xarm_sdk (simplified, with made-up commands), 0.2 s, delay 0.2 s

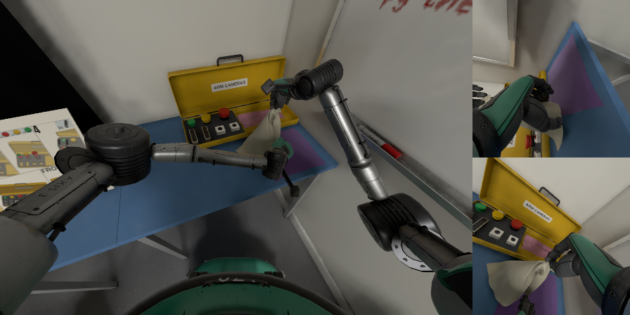R 594 -131 993, 23 4 -97, 96 18 23, 0, tips 9 50 120, 20 52 126, 4 62 126, -12 50 122, -27 52 109. L 507 -147 830, 50 21 -84, -57 81 -14, 56, tips 15 -11 124, 21 -82 125, 4 -83 125, -13 -83 122, -28 -85 109. Base. Head 0 46. Camera 124 0 1312, 62 0 -79, 0 -100 0
right.set_servo_cartesian([593.6, -131.4, 993.1, 166.5, 0.0, 100.4])
right.set_gripper_position(0)
right.move_thumb(9.0, 49.7, 120.0)
right.move_index(20.4, 52.5, 126.0)
right.move_middle(3.9, 61.8, 126.0)
right.move_ring(-12.2, 49.7, 122.0)
right.move_little(-27.3, 51.6, 108.9)
left.set_servo_cartesian([507.1, -147.3, 829.9, -170.7, 31.9, -139.9])
left.set_gripper_position(499)
left.move_thumb(14.8, -11.3, 124.1)
left.move_index(21.1, -82.5, 125.1)
left.move_middle(3.7, -82.8, 125.0)
left.move_ring(-12.7, -83.0, 121.6)
left.move_little(-27.9, -85.4, 109.3)
base.move(0.0, 0.0, 0.0)
head.move(0.0, 45.9)

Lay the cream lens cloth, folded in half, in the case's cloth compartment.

right.set_servo_cartesian([593.6, -131.2, 993.0, 166.5, 0.1, 100.5])
right.move_thumb(16.3, 59.3, 116.2)
right.move_index(19.4, 38.2, 120.4)
right.move_middle(4.0, 54.7, 122.5)
right.move_ring(-12.2, 49.6, 122.0)
right.move_little(-27.2, 51.6, 108.9)
left.set_servo_cartesian([528.2, -134.3, 823.2, -170.5, 32.0, -139.8])
left.set_gripper_position(501)
left.move_thumb(14.9, -11.0, 124.1)
left.move_index(21.1, -82.7, 125.1)
left.move_middle(3.7, -82.8, 124.8)
left.move_ring(-12.7, -83.2, 121.6)
left.move_little(-27.8, -85.4, 109.4)
